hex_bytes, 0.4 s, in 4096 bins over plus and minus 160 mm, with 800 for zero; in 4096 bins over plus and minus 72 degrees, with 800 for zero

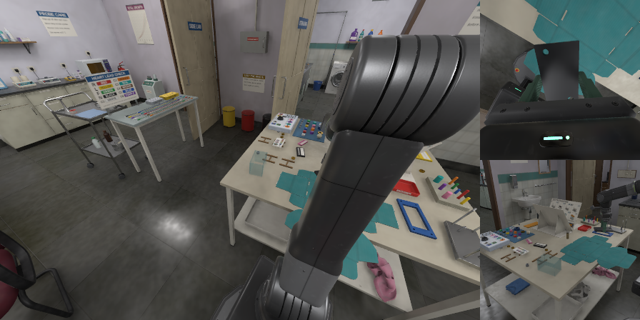R 357 447 447, 0 100 1, 99 0 16, 67. Base. Head 34 38. Camera 677, 0 62 79, 100 0 0

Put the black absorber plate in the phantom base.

8008038018008008007A9908510872800800
